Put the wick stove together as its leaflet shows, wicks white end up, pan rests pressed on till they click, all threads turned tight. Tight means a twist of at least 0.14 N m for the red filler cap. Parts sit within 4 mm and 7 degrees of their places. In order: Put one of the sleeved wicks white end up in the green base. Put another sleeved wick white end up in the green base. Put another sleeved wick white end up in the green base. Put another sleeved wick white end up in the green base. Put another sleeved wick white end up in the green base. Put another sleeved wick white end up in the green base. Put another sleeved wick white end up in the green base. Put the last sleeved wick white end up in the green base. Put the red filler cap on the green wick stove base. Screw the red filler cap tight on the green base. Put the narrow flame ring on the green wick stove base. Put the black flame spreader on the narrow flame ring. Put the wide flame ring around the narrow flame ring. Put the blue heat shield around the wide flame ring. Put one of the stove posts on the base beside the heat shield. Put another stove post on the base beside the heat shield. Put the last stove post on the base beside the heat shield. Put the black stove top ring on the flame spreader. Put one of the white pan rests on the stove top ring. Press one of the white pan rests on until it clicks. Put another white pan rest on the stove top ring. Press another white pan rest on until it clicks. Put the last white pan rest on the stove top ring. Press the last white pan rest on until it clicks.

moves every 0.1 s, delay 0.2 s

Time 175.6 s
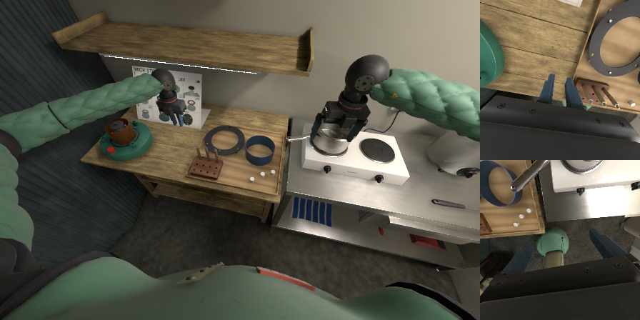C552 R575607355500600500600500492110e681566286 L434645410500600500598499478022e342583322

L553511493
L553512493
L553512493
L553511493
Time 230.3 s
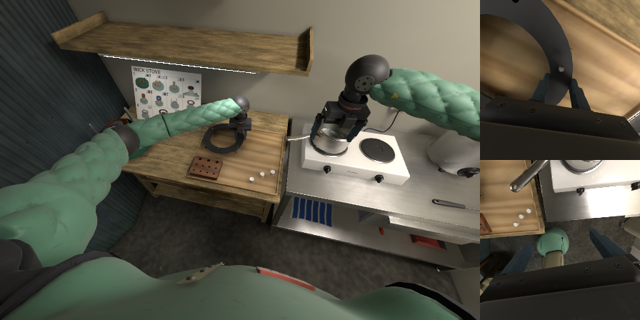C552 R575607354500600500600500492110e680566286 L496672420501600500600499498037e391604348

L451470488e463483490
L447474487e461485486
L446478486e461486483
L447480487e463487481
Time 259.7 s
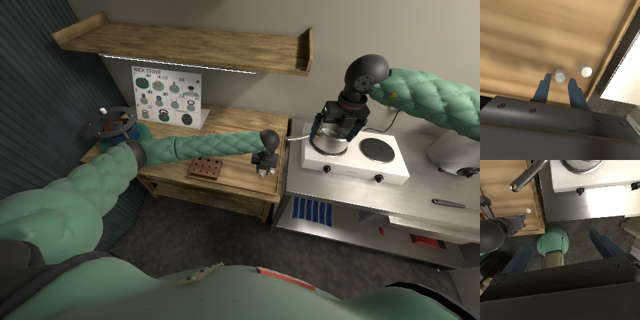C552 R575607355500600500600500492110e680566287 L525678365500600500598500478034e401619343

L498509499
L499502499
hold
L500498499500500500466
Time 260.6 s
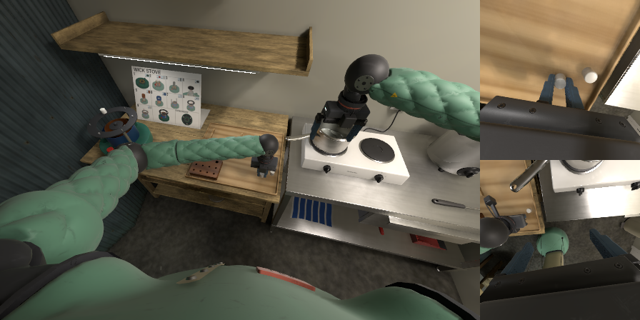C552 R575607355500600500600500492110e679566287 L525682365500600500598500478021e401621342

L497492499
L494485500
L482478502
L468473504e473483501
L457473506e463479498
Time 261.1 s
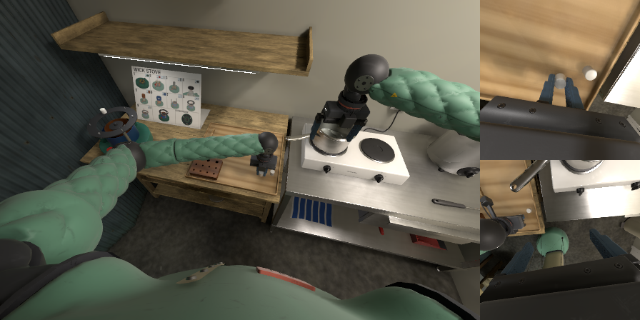C552 R575607354500600500600500492110e679566287 L522676365500600500598501478021e397619342

L449475508
L447479508
L446481508
L447483508
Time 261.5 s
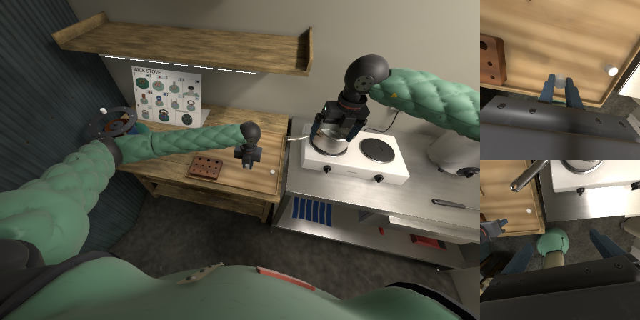C552 R575607354500600500600500492110e680566287 L499665369500600500598500478021e379610339

L446483508e458478484
L447483507e459476483
L445483508
L446483508
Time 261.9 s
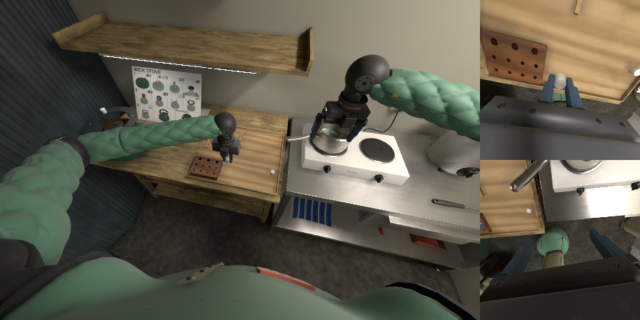C552 R575607355500600500600500492110e680566286 L479659372500600500598500478021e359601331

L445483509
L447483508
L445483508
L445483508e469475475
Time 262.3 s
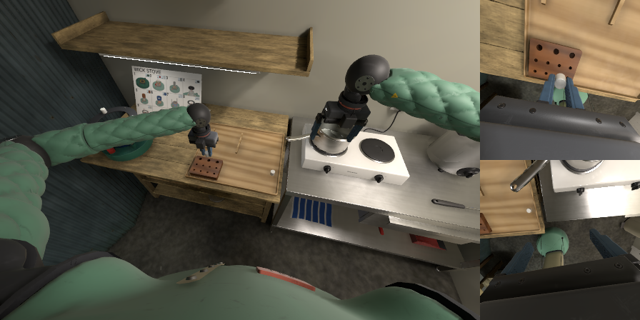C552 R575607355500600500600500492110e681566287 L456653376500600500598500478021e343591319

L446483508
L446482508
L447483507
L447483508
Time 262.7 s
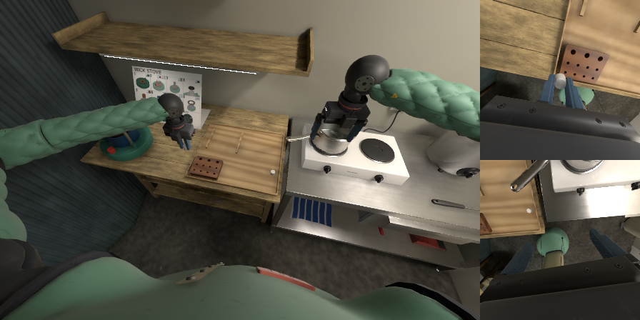C552 R575607355500600500600500492110e681566287 L430645380500600500598500478021e330580307

L447483508
L447483508
L446483508
L447483507e487481480
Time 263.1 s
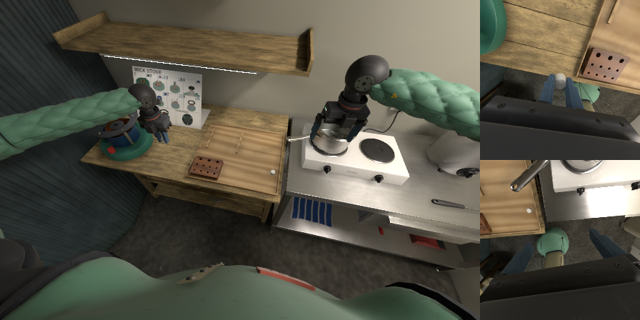C552 R576607355500600500600500492110e681566287 L410639383500600500598500478021e321572294

L447482507
L448482508
L448483508
L447482508
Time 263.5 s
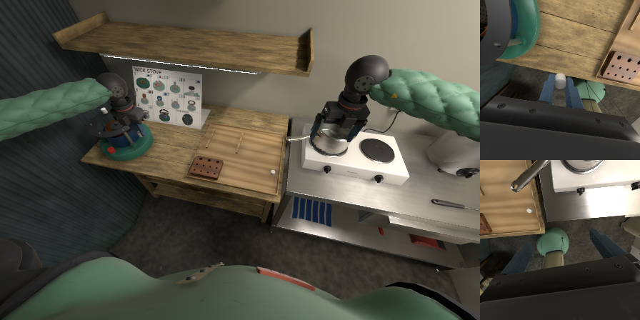C552 R576607355500600500600500492110e681566287 L384631387500600500598500478021e315563283

L448482508
L447483508
L447487508
L447495508
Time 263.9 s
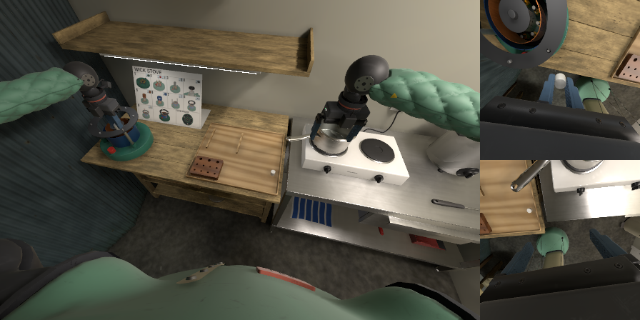C552 R576607355500600500600500492110e681566287 L364625391500600500598500478021e311558275

L448503508
L460518505
L474530503
L488528501
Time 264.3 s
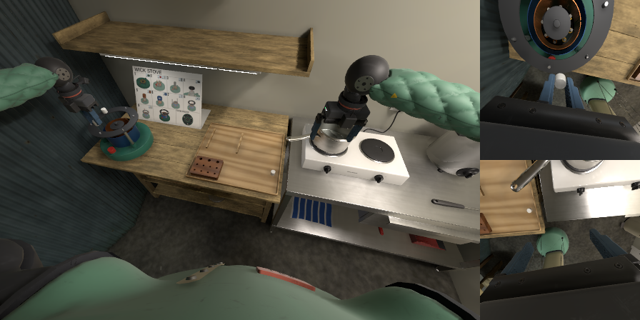C552 R576607355500600500600500492110e681566287 L341630394500600500598500478021e311557272

L498517500
L502507499
hold
L501498498
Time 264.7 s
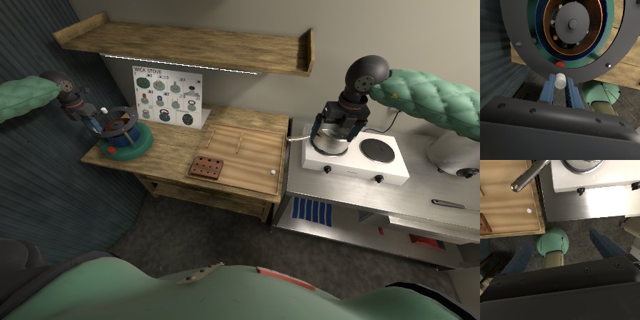C552 R576607355500600500600500492110e682566286 L339637395500600500598500478021e311559273

hold
hold
hold
hold
L502497499
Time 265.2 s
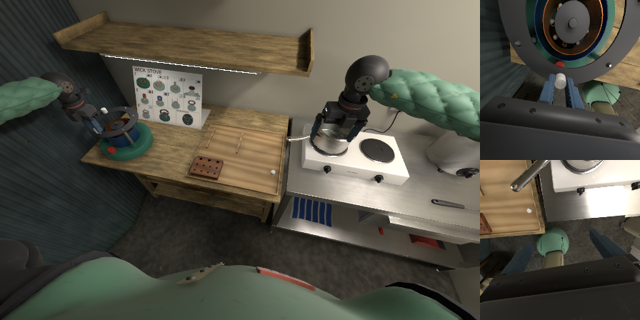C552 R576607355500600500600500492110e681566287 L339637395500600500598500478021e311559273

hold
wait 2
L501500499
L501502499e502501507
L502503499
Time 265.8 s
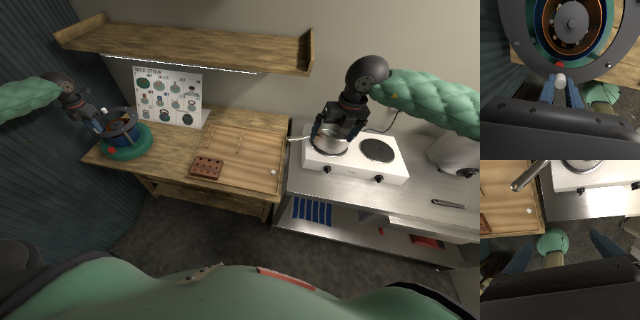C552 R576607355500600500600500492110e681566287 L339638395500600500598500478021e311559273

L501501499
hold
L501499499
hold
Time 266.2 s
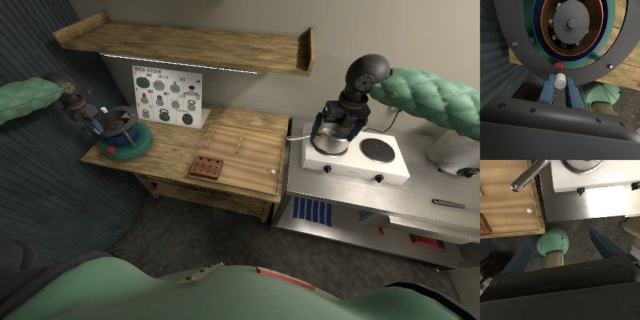C552 R576606355500600500600500492110e681566287 L339639395500600500598500478021e311558273

hold
L501500499
L501502499500500500511
hold
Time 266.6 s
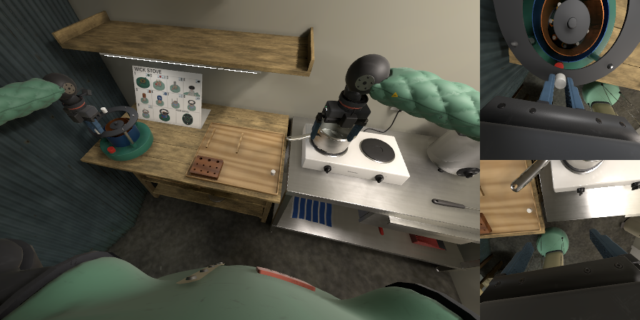C552 R576606355500600500600500492110e681566287 L340639395500600500598500478021e311558273

L501499499
hold
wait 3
L501493499500505499540
L500488499500510498540
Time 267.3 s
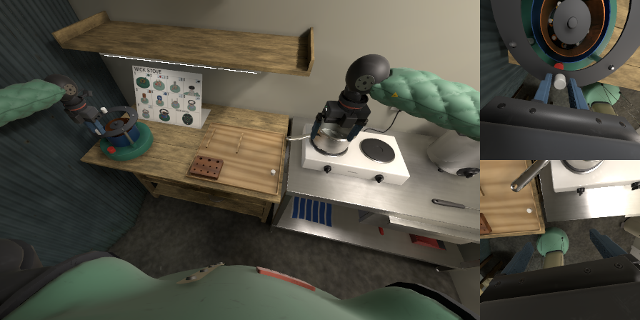C552 R576606355500600500600500492110e681566287 L340640395500600500598500478032e311558274

L500485501499513497540
L499485502498516496540
L498488505498517496540
L497492507499517497526
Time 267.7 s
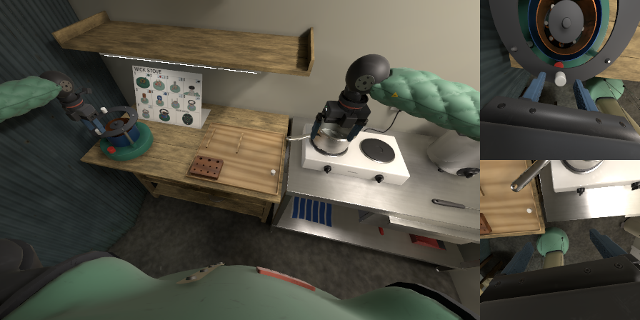C552 R576606355500600500600500492110e681566287 L339636395503600498593496463074e311558274

L497495507498517497500
L495497507497517497500
L495499508497517497500
L495501509498517497500
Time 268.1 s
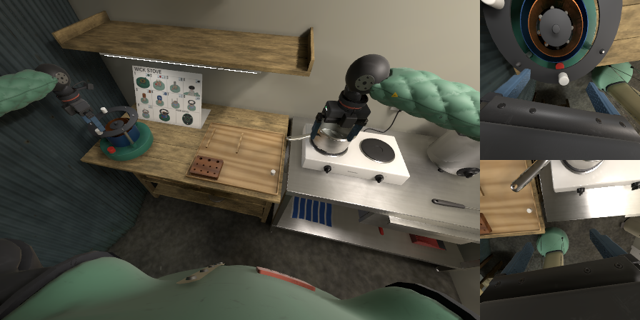C552 R576606355500600500600500492110e681566287 L337633399508599494580490441110e313560278

L494503510498517498500
L494505511497517498500
L495505510497514498500
L496505507498511499500
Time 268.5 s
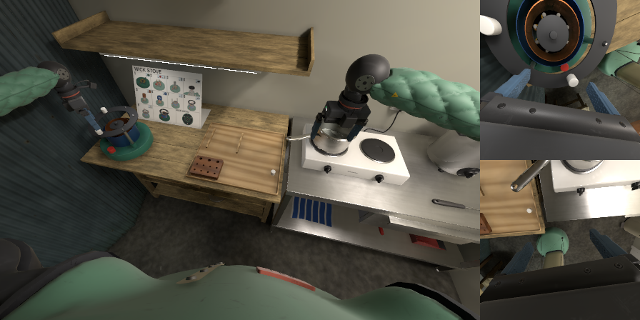C552 R576606355500600500600500492110e682566287 L335635403510599487561484423110e316563286

L497502503
L500499500500502500500
hold
hold
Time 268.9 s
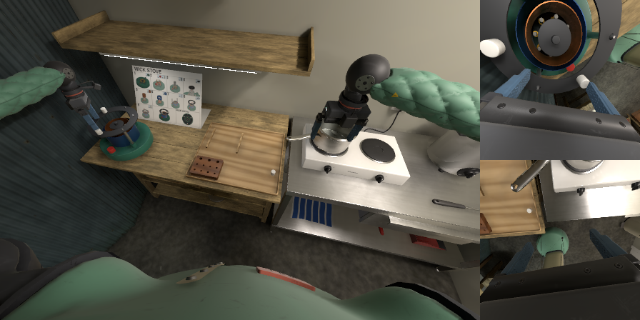C552 R576606355500600500600500492110e682566286 L333637406510598483550481416110e318565289

L501502499
L501506499
L501509498501500500500
L500510498
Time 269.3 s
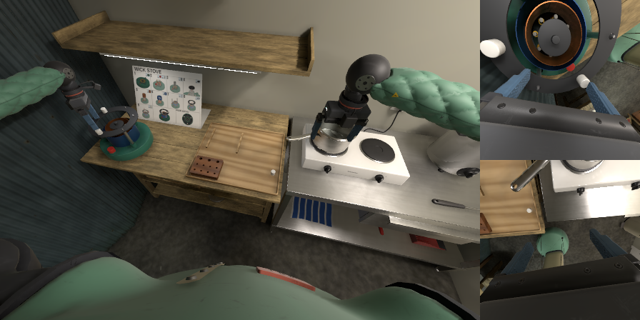C552 R576606355500600500600500492110e681566287 L333639406510598483550481416110e318566290

L500514498501500501500
L500518499
hold
L500518499
